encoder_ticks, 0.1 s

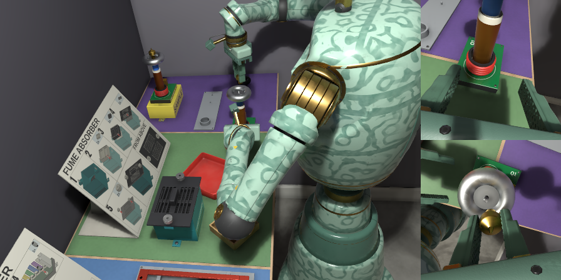R joints 81 26 -70 116 136 -137 -93, 385 -81 1073, 0 0 -100, 78 -63 0, 24. L joints 27 44 -66 126 42 -37 14, 341 3 931, 34 -81 -47, -93 -38 -1, 71. Torso joints 380. Base. Camera -147 921 1750, 44 -64 -64, -87 -47 -13
2967,2346,1251,3364,3594,486,990,24,2359,2543,1302,3483,2528,1632,2208,71,380,0,0,2048

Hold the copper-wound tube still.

2950,2337,1255,3369,3588,471,998,0,2482,2514,1241,3414,2652,1664,2133,71,379,0,0,2048
